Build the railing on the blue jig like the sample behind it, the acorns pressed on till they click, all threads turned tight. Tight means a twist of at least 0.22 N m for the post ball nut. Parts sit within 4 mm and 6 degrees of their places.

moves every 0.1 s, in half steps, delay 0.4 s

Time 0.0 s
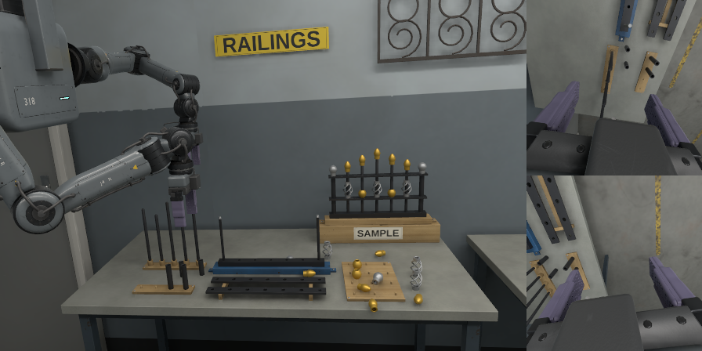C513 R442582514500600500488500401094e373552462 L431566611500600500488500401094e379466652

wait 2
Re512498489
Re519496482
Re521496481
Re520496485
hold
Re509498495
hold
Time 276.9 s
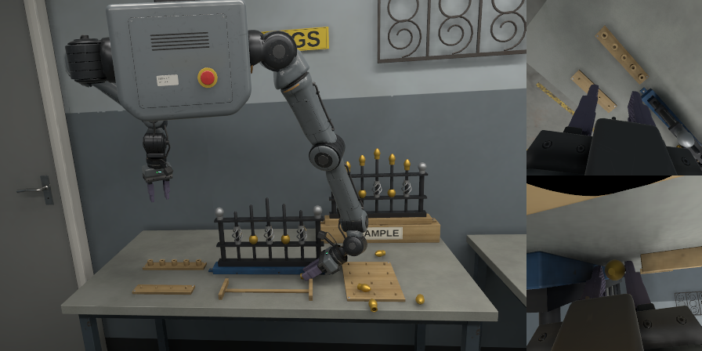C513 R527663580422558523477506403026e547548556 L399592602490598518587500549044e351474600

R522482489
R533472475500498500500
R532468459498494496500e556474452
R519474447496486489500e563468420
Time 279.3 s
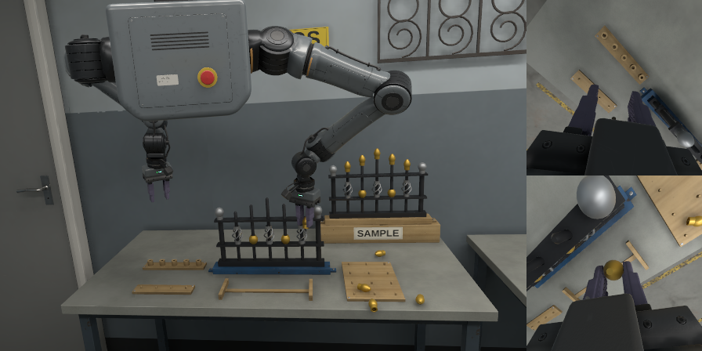C513 R529614575499599512582507443024e589505532 L399592602490598518587500549044e351474600

R501470557528470494500
R504490562521480496500
R504506547511490499500
R501516521
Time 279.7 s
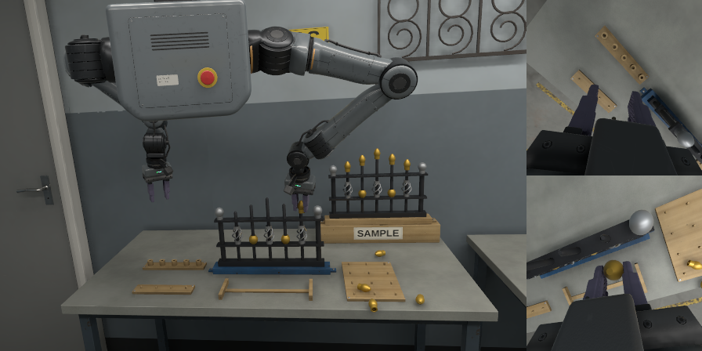C513 R526601583501593538596509474024e592496535 L399592602490598518587500549044e351474600

R499514507
hold
hold
hold
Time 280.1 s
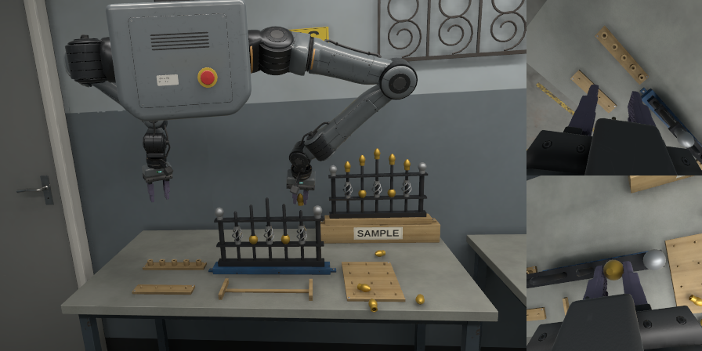C513 R527599593498587549599509488024e592496536 L399592602490598518587500549044e351474600

R500506500501500506500
R502512501501500511500
R503516500501500508500
R500516500
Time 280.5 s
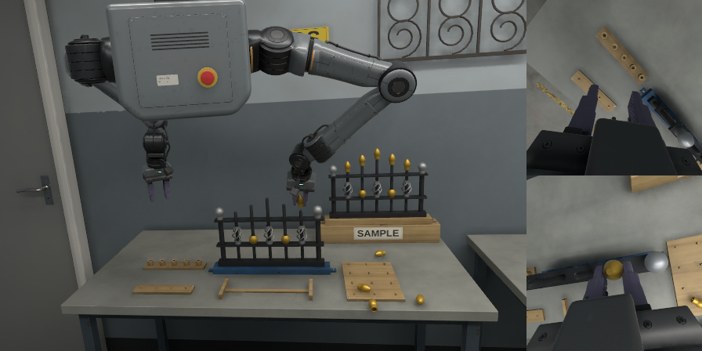C513 R527601594498587549599509488024e592498535 L399592602490598518587500549044e351474600

R498516499
R500516500
R500514500
R501512498498500499500
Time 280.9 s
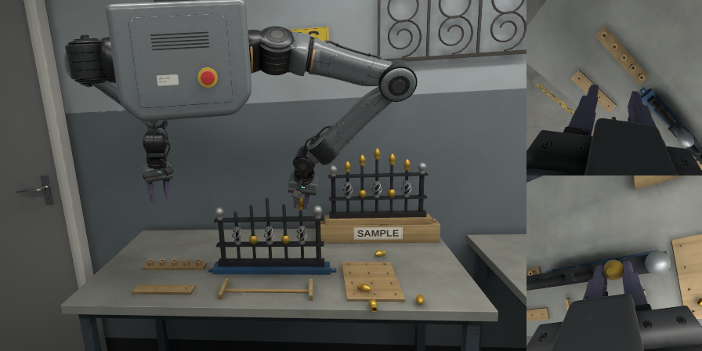C513 R527603594493587550598515488024e592497535 L399592602491598518587500549044e351474600

R501508496
R502510491497498498500
R502512491
R502514491
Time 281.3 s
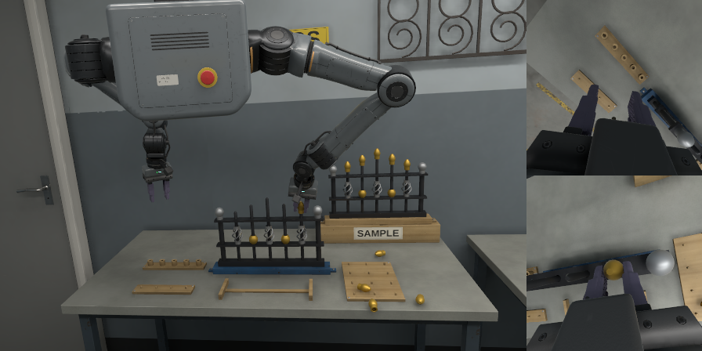C513 R527607594493587550598515488024e590501532 L399592602490598518587500549044e351474600

R502514491496500499500
hold
R502510494
R502506497
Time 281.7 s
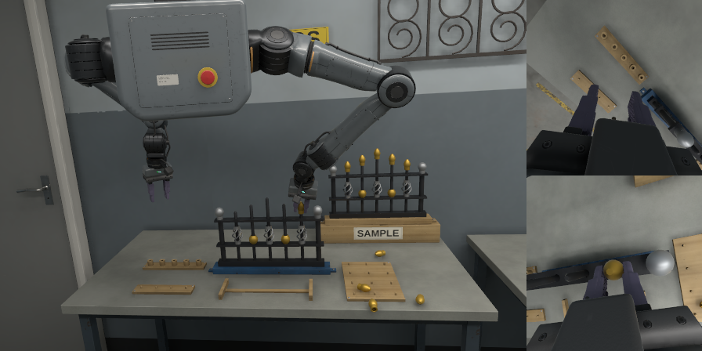C513 R527607594493586550598514489024e590501532 L399592602491598518587500549044e351474600

R501504498498500499500
R502502501
R500502500500502500500
hold
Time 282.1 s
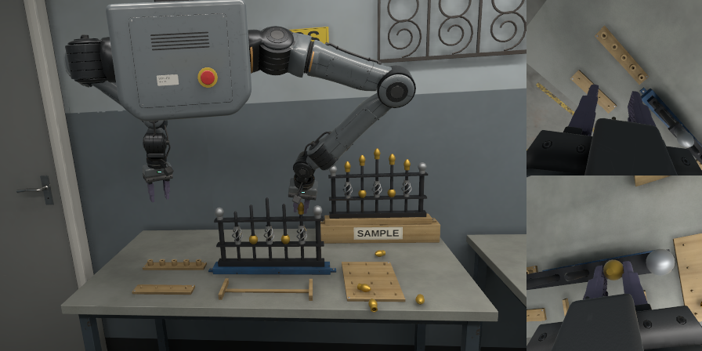C513 R527607593493587549598515489024e590501532 L399592602490598518587500549044e351474600

hold
R500500500
hold
hold
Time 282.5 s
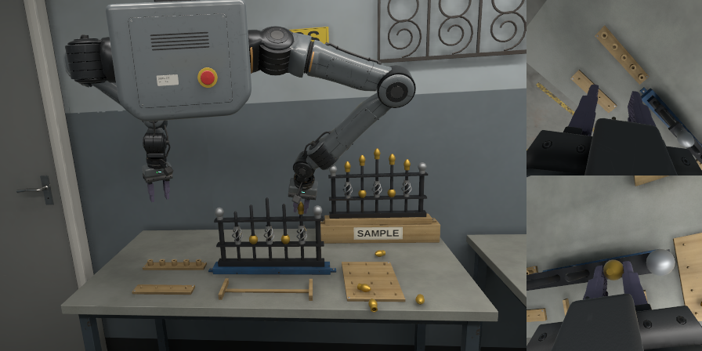C513 R527607594493587549598515488024e590501532 L399592602490598518587500549044e351474600

hold
R500500500500500500526
hold
hold
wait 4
